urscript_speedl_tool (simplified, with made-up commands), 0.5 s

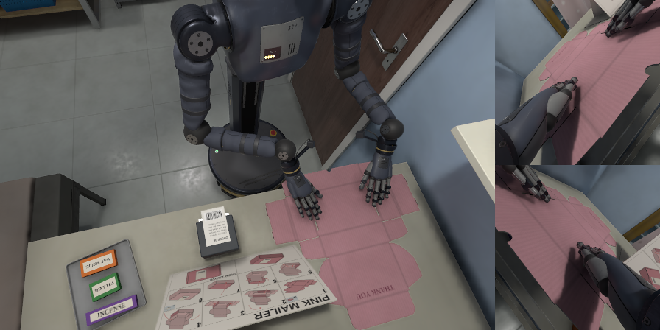R 232 942 278, 6 99 -9, 55 -11 -83, 30, tips 56 104 75, 26 143 98, 4 155 99, -18 145 97, -40 123 85. L 497 942 339, -1 99 -11, 12 11 99, 31, tips 55 -104 74, 26 -143 98, 4 -156 99, -18 -145 97, -40 -123 85. Base. Camera 1739, 3 92 39, 100 -4 0

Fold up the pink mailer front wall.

right: speedl(in_tool([0.003, -0.002, 0.009, -0.02, 0.00, 0.00]), a=5)
right: rq_move(177)
right: set_thumb([0.000, 0.000, 0.000])
right: set_index([0.002, 0.001, -0.004])
right: set_middle([0.000, -0.002, 0.002])
right: set_ring([0.000, -0.002, 0.002])
right: set_little([0.000, 0.000, 0.000])
left: speedl(in_tool([0.000, 0.004, 0.010, 0.02, 0.01, -0.01]), a=5)
left: rq_move(178)
left: set_thumb([0.000, 0.000, 0.000])
left: set_index([0.000, 0.003, 0.001])
left: set_middle([0.002, 0.001, 0.002])
left: set_ring([0.000, -0.003, -0.001])
left: set_little([0.000, 0.000, 0.000])
set_base([0.000, 0.000, 0.000])
